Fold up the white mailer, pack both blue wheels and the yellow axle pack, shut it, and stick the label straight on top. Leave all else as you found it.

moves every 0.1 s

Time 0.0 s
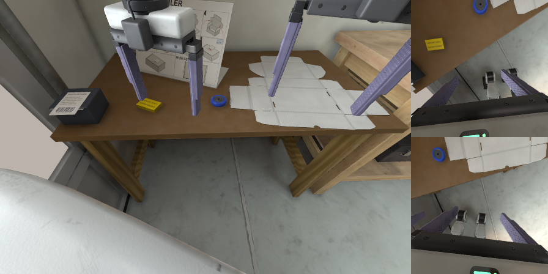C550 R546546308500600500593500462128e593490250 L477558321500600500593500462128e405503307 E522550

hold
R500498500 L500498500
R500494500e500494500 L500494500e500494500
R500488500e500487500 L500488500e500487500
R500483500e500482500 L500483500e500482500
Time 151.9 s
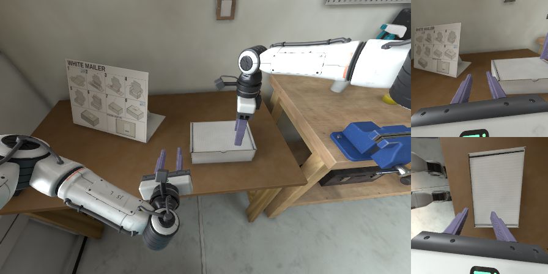C550 R528612346498600491519509598067e578526299 L469613331490531595599494512043e410564288 E500549

R509488507503526500500e509487496
R510489507503528500500
R509489507503528500500
R509490508503528500500
R509491508503528500500
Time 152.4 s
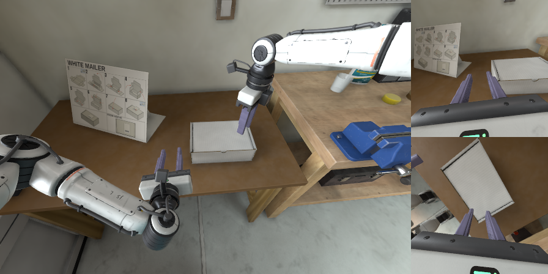C549 R533606350495600499566504575036e583520296 L469613331490531595599494512043e410564288 E500549

R510490508503528500500e506488495
R510490507503528500500
R510489507503528500500
R510490507503528500500
R510490507503527500500
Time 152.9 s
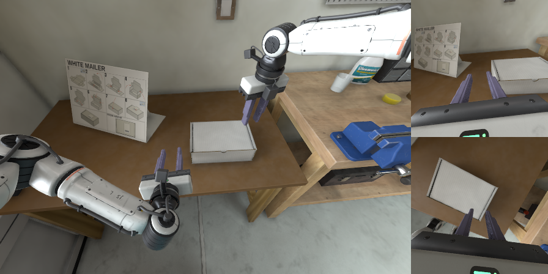C550 R539600354497600507595501532036e587514293 L469613331490531595599494512043e410564288 E500549

R510491507503525499500e499489497
R508492506502520499500e498491498
R504495503501514500500e499495499
R502498502501507500500e500497499
R501500500500502500500
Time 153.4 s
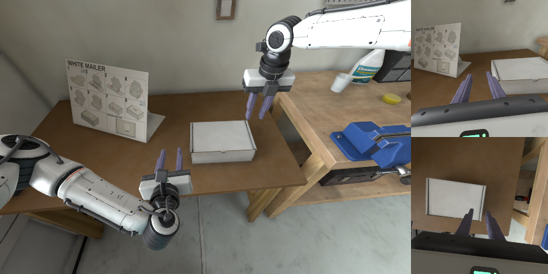C550 R542597357500599511600500505036e587511292 L469613331490531595599494512043e410564288 E500549

R500500500
hold
L499500500500500500492
L491501497499501502500e489501494
L481501494499502505500e476503487
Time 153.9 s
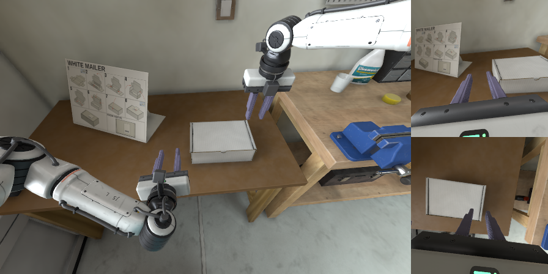C550 R542597357500599510600500505036e586511292 L467614330490532594599497511042e408565287 E500549

L468502491498504509500e461503477
L458503488498505512500e450500467
L452503486498506514500e446496457
L451504485498506514500e447491451
L450504485498506514500e453482452
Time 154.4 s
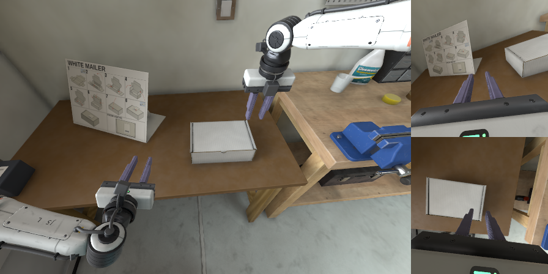C549 R542597357500599510600500505036e587511292 L446615323492534594598517502035e382563268 E500549

L450504486497506515500e458477449
L450503486497506514500e463475443
L450503485498506514500e469472442
L450504485498506514500e477470444
L449504485497505514500e484470445
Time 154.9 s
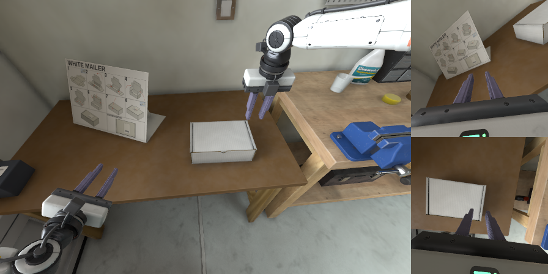C549 R542597357499599510600500505036e587511292 L416617314494537593588545488035e364549238 E500549

L449504486497505514500
L450503486497506514500
L450504485497506514500
L450504485497506514500
L450504486497506514500
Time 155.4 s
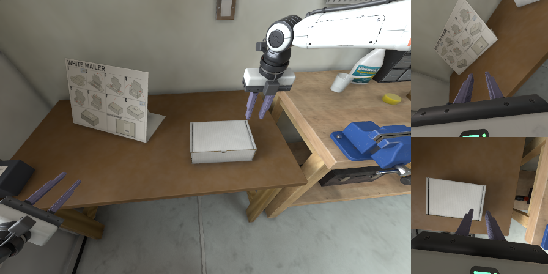C549 R542597357500599510600500505036e587511292 L388619306494540591571566476035e361533213 E500549

L450503485498506514500
L450504485498505514500
L450504486497505514500
L450503486497506514500
L450503485497506514500
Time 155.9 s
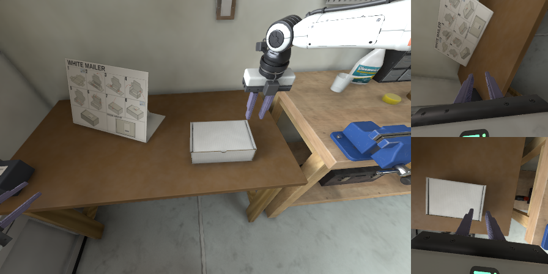C550 R542597357500599510600500505036e587511292 L361621298493543590548580465035e364525204 E500549

L450503485497506514500
L450504485497506515500
L450504486498505515500
L451503486498505514500
L452503486497506514500e497507508
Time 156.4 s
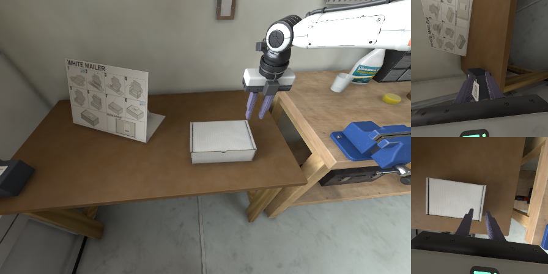C550 R542597357500599510600500505036e587511292 L334623290492546588520588457035e363524206 E500549

L454503487497505513500e497510507
L463503490498504510500
L475502493499502507500
L488501496
L496500499500500502500
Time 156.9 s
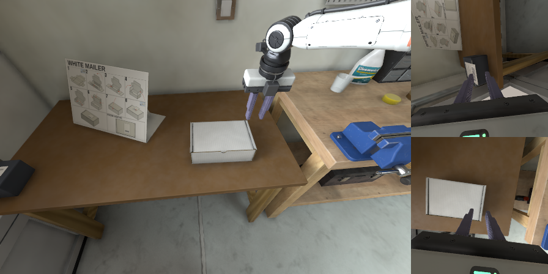C550 R542597357500599510600500505036e587511292 L319624286490547588506588454035e362529210 E500549

hold
hold
L498500505
L496499511
L494500515
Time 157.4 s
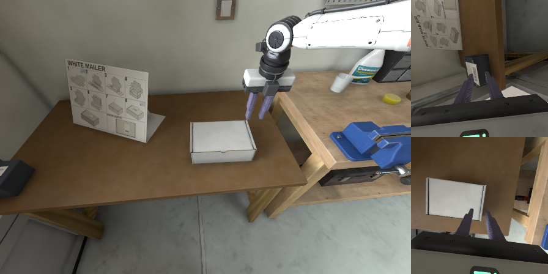C550 R542597357500599510600500505036e587511292 L318624289490547588505588454035e362529211 E500549

L493500516
L494500515
L495500512
L497500507
hold
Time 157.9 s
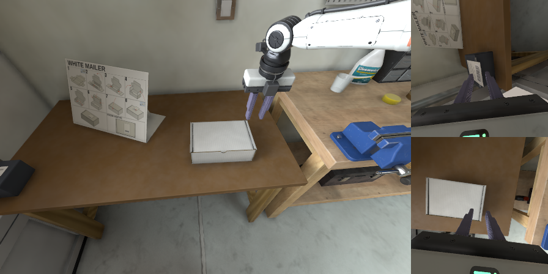C550 R542597357500599510600500505036e587511292 L316624295490547588505588453035e361532215 E500549

hold
L500500500500500500476
hold
hold
hold
hold
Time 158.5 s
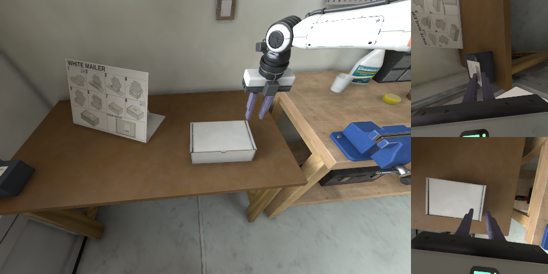C550 R542597357500599510600500505036e587511292 L316624295490547588505588453011e361532215 E500549

hold
L500500499500500500488
hold
L500503499
L501501497
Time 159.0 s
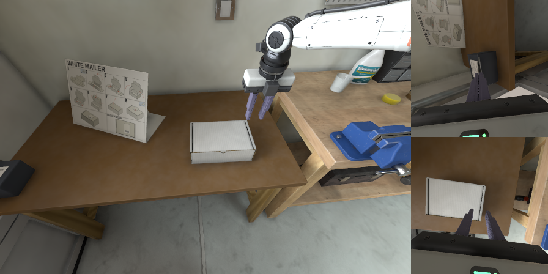C549 R542597357500599510600500505036e586511292 L315622296490545589505589456000e361532214 E500549

L501493497
L501482498
L500473499
L500473500
L500474500
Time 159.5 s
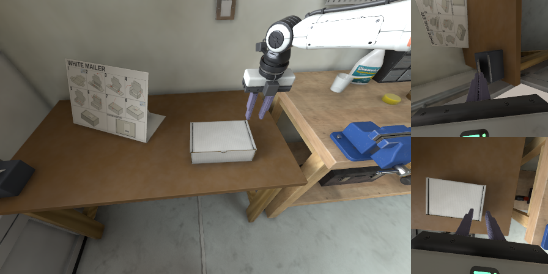C549 R542597357500599510600500505036e587511292 L316612295490547588505588453000e363524208 E500549

L500477500
L500481500e504490491
L500489500
hold
hold
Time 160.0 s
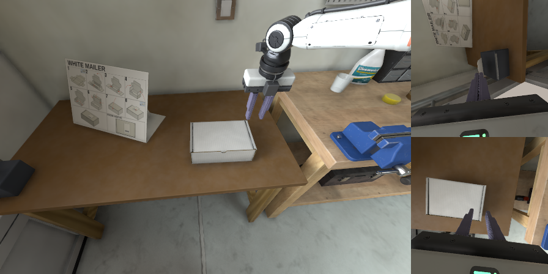C550 R542597357500599510600500505036e587511292 L316604295490547588505588453000e365519204 E500549

hold
hold
L510501503501501500500
L522502506502502499500
L536504510503504499500
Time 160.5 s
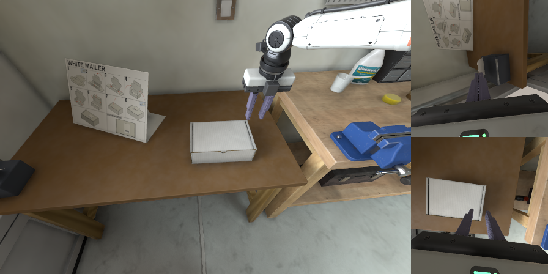C550 R542597357500599510600500505036e587511292 L322605297492545589505589455000e365519203 E500549

L546505513504506500500e502504490
L552506514505506500500e501509490
L554505514505506500500e500510493
L554505514505507499500e499510497
L554506515505507499500e498512500
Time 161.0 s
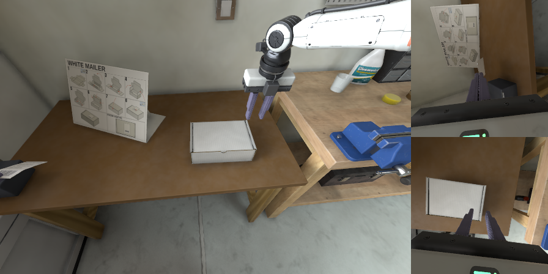C549 R542597357500599510600500505036e587511292 L350608305503537593500593463000e365523199 E500549

L554506515505507500500e497513504
L554505515504506500500e497514505
L554505515504505500500
L553504515503504500500
L553503516502503500500
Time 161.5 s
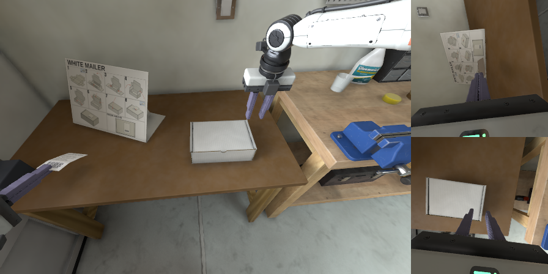C550 R542597357500599510600500505036e587511292 L380610313511530595498595470000e364530203 E500549

L553502516
L552501517500501500500
L551501517
L551501518498499501500
L550500518
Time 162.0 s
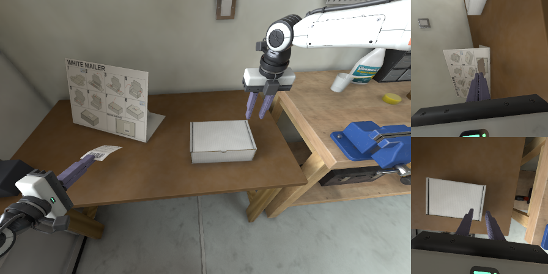C550 R542597357500599510600500505036e587511292 L408610323511531594497595469000e361537219 E500549

L550501517498499500500
L550501517498498500500
L551500517498498501500
L551500517498498501500
L551499516497498500500e526520558
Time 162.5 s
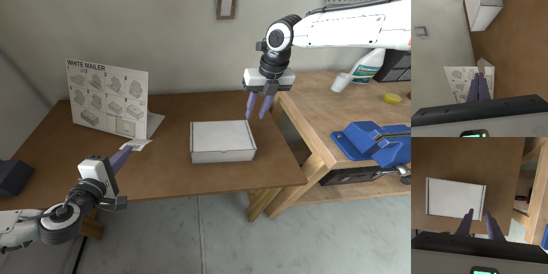C550 R542597357500599510600500505036e587511292 L436610332508534594498594466000e366549247 E500549

L551497516497498500500e532518557
L551496515498498500500e537518553
R500501501500500500464 L552496514498498500500e541518548
R499501504501498500500 L553495513498498500500e546516544
R498503509501495500500 L552495512497498500500e549514539
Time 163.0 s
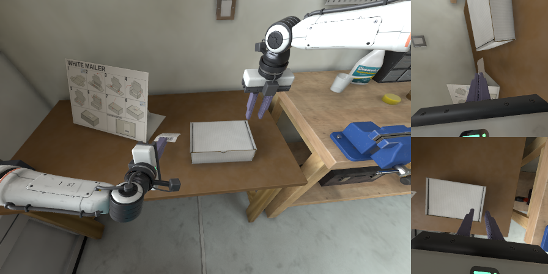C549 R542598358500599511600500507021e586511293 L464609340504539592499592461000e387560276 E500549

R497505517501492501500 L552494511497498500500e550513533
R495507523501489501500 L552493511498498500500e552510529
R495508526502488500500 L553493511498498500500e554507525
R495508526503489500500 L553493511498498500500e555506520
R496506520502491500500 L552493511497498500500e554504515
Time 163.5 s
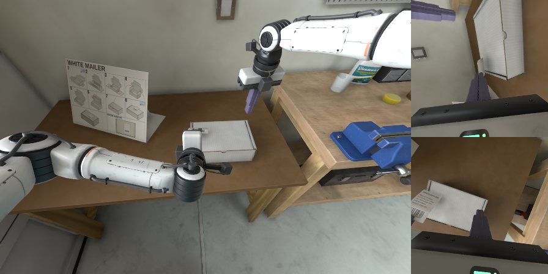C550 R539601369497599513597500525000e579519297 L490605346500542591500591458000e416565291 E500549

R497504513501494500500 L552494511497498499500e554502511
R499501506501497500500 L551493510498498499500e554500507
L548493509498498500500
L539495508
R500500500 L527497506499499500500
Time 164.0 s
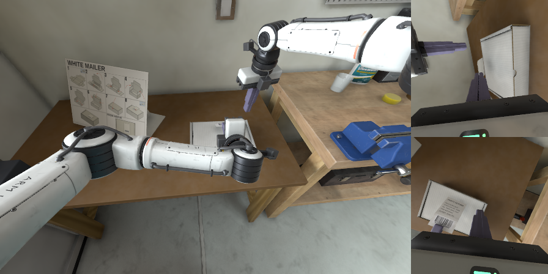C549 R539602373496599514595500531000e576521298 L517602351495547588502588453000e444565294 E500549

L513498503
hold
hold
hold
L500507501
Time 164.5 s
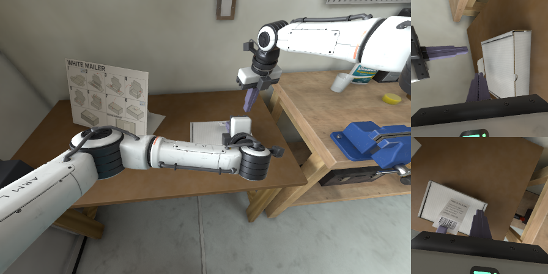C550 R539602373496599514595500531000e576521298 L519602352495547588502588453000e448564294 E500549

L501514500
L502519499
L501520497500499499500
L501518497
R499501500 L501515498
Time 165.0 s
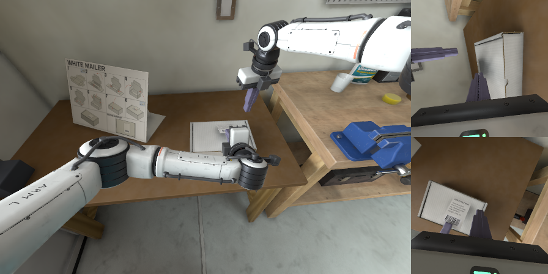C550 R539602373496599514595500531000e576521298 L520612351495547588504588453000e449569292 E500549

R492505500 L501513498
R483511499500499500500 L500512497
R471518498 L500511497e503502498
R463524497501499500500 L500510497
R463528497 L500510497500500500500
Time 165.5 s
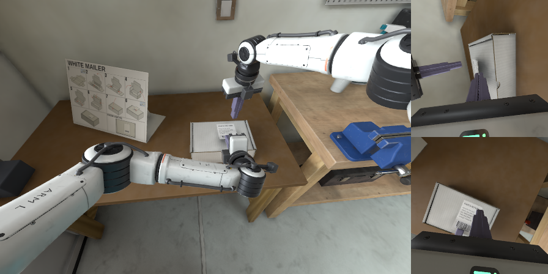C550 R527610372496599514595500532000e569526300 L520617350495547588504588453000e450572290 E500549

R470528498500499500500 L500509498
R482526499 L501505499
R493523500e491512500
R499518500e496507500
R500512500 L500499500500500500514
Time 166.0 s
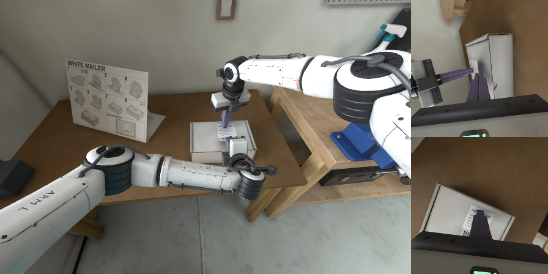C550 R518623371496599514595500533000e560534302 L520620349494547588504588453000e450573289 E500549

R500506500
hold
hold
L500500499
L500497495
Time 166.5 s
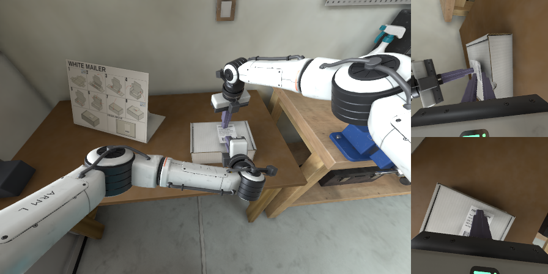C549 R518624371496599514595499533000e560535302 L520620349494547588504588453014e450573289 E500549

L500493488500500500540
R500506500 L499488482500500500540
R500505500 L495486478500500500525
R501498500 L481488482
R501491499 L465487490
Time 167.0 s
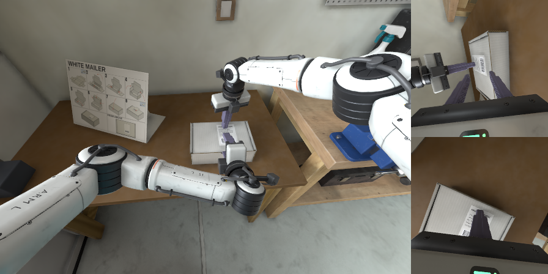C550 R519623371496599513595500533000e560534301 L515613339495547588503589454060e446573290 E500549

R500488493 L454484496e458490508
R501490485 L450484497e453487506
R502496479 L449484497
R502500477e518484496 L451484497
R501507483e511493497 L461487498
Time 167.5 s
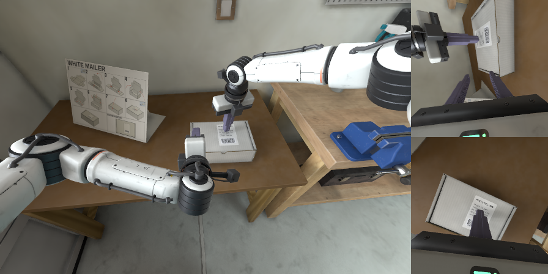C550 R519620362496599514594499533000e569526300 L491605337495547588504588453060e420567291 E500549

R501511492e502501500 L473491499
R501514498 L486497500
R500512500
R500508500 L500500500
R500506500
